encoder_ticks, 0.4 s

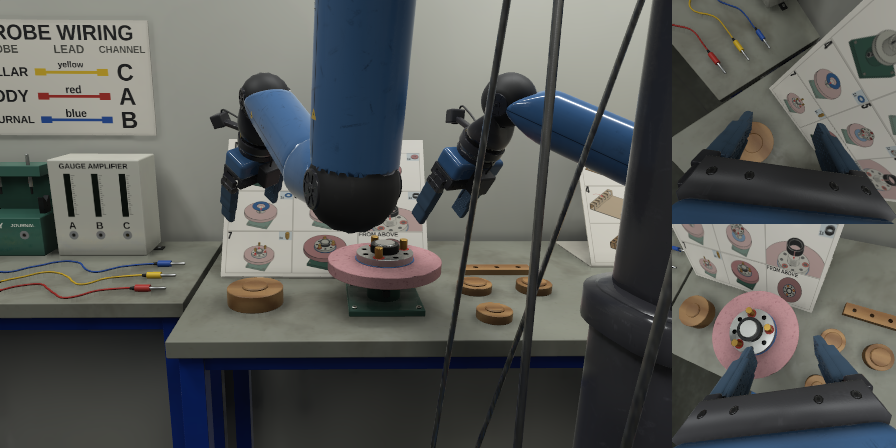R joints -39 -12 123 -10 -79 -162, 405 -2 175, 52 19 -83, 34 -94 -1, 80. L joints 12 -1 113 1 -78 -158, 530 312 173, 54 11 -84, 51 -83 22, 84. Torso joints 828. Base. Camera -420 346 379, 95 -19 -25, -20 -98 1
1602,1910,3453,1929,1148,210,80,2188,2034,3330,2055,1157,255,84,828,0,0,2048

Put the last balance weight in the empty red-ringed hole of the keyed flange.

done
